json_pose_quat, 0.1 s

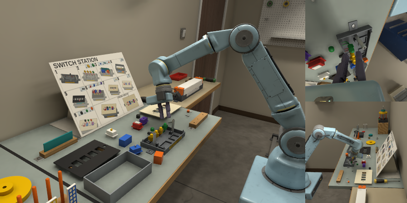R 510 160 77, -39 28 -88, -92 -17 36, 18. Camera 125 903 437, 49 -80 -34, -84 -54 5
{"arm": {"position": [0.510, 0.160, 0.077], "rotation": [0.025, 0.722, -0.645, -0.248], "gripper": 0.018}}

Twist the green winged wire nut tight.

{"arm": {"position": [0.510, 0.162, 0.080], "rotation": [0.063, 0.600, -0.766, -0.222]}}
